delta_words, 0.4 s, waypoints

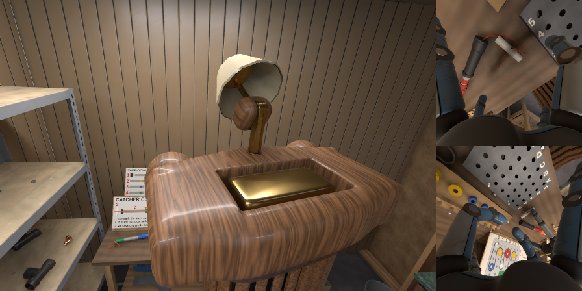R 359 930 1138, -31 95 -5, -94 -31 -15, 24, tips 0 -22 163, 144 0 159, 0 22 163, -146 0 158. L 118 1032 1069, 0 100 1, 100 0 6, 191, tips 0 104 179, 146 0 158, 0 -106 179, -146 0 158. Base. Camera 1127, 2 39 92, 100 -5 0

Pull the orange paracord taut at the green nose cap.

R left 1 close 1t500500500i502500498m500500500r500500500 L left 91 up 1 near 12 tipaway 3 cw 2 tipright 1 close 31t500487500i499500501m500521500r500500500 B500500500
